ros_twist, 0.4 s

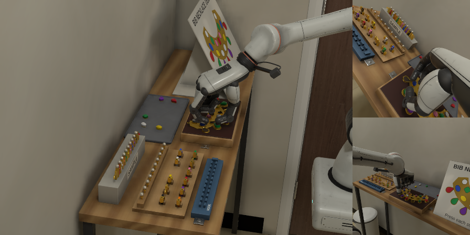R 503 81 893, 9 4 -99, 91 41 10, 6, tips 25 47 156, 25 87 156, 9 61 105, -14 57 94, -30 55 84. Base. Camera 338 1573 1685, 16 -87 -46, -98 -19 4

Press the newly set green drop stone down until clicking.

twist: {linear: {x: 0.069, y: -0.003, z: 0.033}, angular: {x: -0.05, y: 0.27, z: -0.58}}
gripper: {position: 0.009}
thumb: {thumb_x: 0.000, thumb_y: 0.006, thumb_z: -0.009}
index: {index_x: 0.000, index_y: 0.000, index_z: 0.000}
middle: {middle_x: 0.000, middle_y: 0.000, middle_z: 0.000}
ring: {ring_x: 0.000, ring_y: 0.000, ring_z: 0.000}
little: {little_x: 0.000, little_y: 0.000, little_z: 0.000}
cmd_vel: {linear: {x: 0.000, y: 0.000}, angular: {z: 0.000}}
